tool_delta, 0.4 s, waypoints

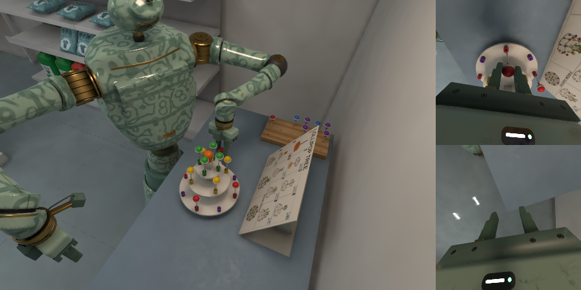R -348 588 191, 1 100 1, 86 -1 -51, 45. L 22 740 634, -4 98 -18, 78 -8 -63, 26. Base. Camera 892, 1 74 67, 100 -1 0

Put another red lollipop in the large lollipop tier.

R500500500 L500498507500500500497 B500500500
